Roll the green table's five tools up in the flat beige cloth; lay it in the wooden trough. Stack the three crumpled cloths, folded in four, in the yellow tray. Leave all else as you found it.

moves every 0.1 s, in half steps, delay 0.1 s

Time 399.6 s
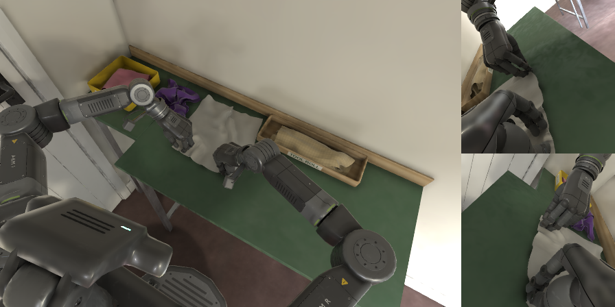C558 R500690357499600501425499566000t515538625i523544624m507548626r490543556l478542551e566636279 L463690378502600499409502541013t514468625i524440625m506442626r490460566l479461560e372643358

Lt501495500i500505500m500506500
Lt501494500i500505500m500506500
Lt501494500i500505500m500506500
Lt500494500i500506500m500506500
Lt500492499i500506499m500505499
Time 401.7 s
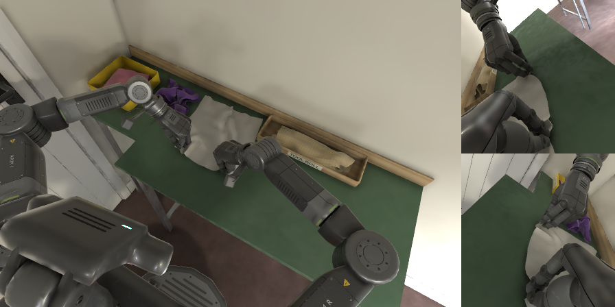C558 R500687357498600502425497566000t515538625i523545624m507548626r490543556l478542551e567635278 L463687378504600499408504540000t516461625i523453624m509448627r490459557l478459551e371642358

R501462496502502504500 L500464497498496496500r499499499
R502466497502502504500 L500468497500496497500
R502476497 L501478496r499499499
R500490497502500501500
R500498497
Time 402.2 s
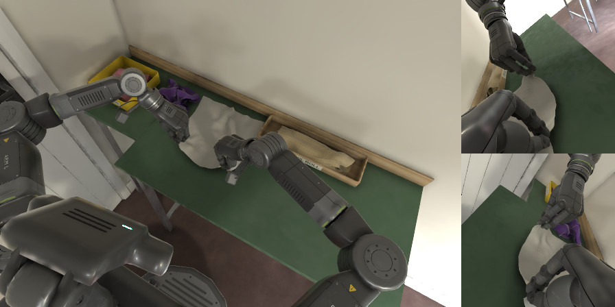C558 R500678356495600504426494567000t515538625i523545624m507548626r490543556l478542551e568632277 L463679378507600498407507537000t516461625i523453624m509448627r489458556l478458551e369639358

Lr500499500
hold
L500496497
R500486493502500501500 L498486493500498497500
R499472484505502504500e508486486 L493472490498496496500
R498454476508502506500e514478475 L488454483496496492500
